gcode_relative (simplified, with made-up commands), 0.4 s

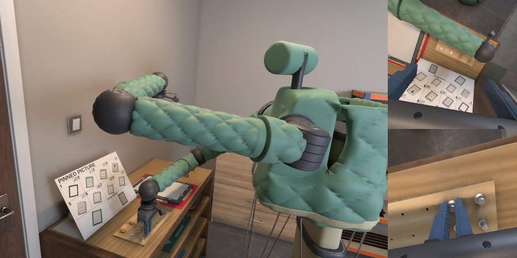R 626 36 41, 0 0 -100, 20 98 0, 10. L 634 -96 511, 0 0 -100, 0 100 0, 110. Base. Camera 317 983 794, 13 -96 -25, -99 -15 6

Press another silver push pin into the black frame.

T1 G91 G1 X4.8 Y-35.5 Z36.7 A0.0 B0.0 C0.0 S0.3
T2 G91 G1 X0.0 Y0.8 Z0.1
